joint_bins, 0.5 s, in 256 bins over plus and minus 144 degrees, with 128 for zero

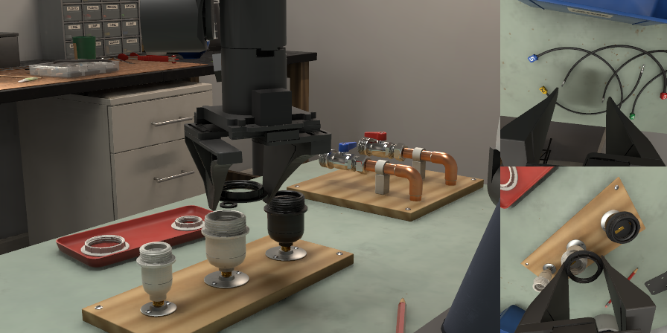R joints 41 0 111 69 91 -112, 304 -146 94, 1 -1 -100, -46 -89 1, 53. L joints 1 27 73 82 89 -3, 399 296 113, -4 -1 -100, 6 100 -1, 75. Camera -159 357 288, 65 -73 -24, -75 -66 -2

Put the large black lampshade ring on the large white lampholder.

130 130 127 127 128 127 171 128 128 128 128 128 128 255
